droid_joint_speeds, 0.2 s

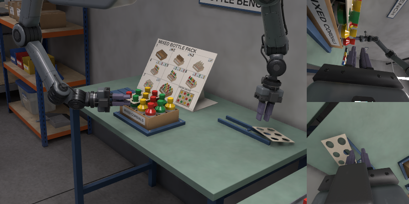R joints 70 64 -125 69 -43 15 -117, 337 -561 110, -14 8 -99, -61 78 15, 22. L joints 5 28 -103 77 50 30 -61, 171 -36 133, 50 -87 0, 0 0 100, 15. Torso joints 669. Base. Camera -1078 -790 704, 83 42 -37, 46 -89 3

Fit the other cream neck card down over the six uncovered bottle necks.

[-0.59, -0.46, 0.14, -1.20, 0.11, 0.65, -0.68, 0.77, 0.00, 0.01, -0.01, 0.02, 0.00, -0.01, -0.01, 0.84, -0.004, 0.000, 0.000, 0.00]
